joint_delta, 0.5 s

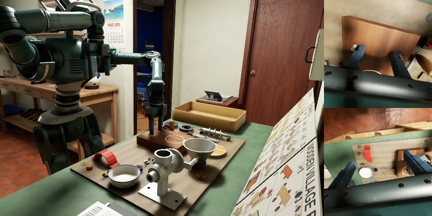R joints 117 42 -87 121 -61 97 -98, 328 -129 340, 0 0 -100, 0 100 0, 110. L joints 91 13 -111 75 -84 70 -127, 512 47 73, 0 0 -100, 13 99 0, 58. Torso joints 470. Base. Camera 974 -799 450, -44 86 -27, 89 46 3

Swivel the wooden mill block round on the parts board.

L496498499496498498499530
